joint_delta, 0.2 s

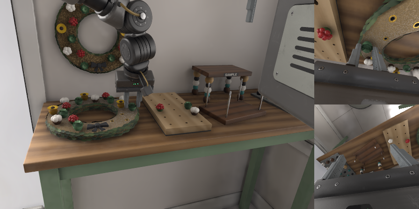R joints 144 -5 -131 104 -33 43 -159, 457 -14 334, 0 0 -100, 0 100 0, 110. L joints 88 45 -111 104 -57 -29 155, 575 334 53, 42 7 -91, -17 98 -1, 28. Torso joints 742. Camera -120 323 328, 92 -10 -37, -8 -100 5

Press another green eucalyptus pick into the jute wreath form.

R500501500502500499501500 L502497500500494499505491
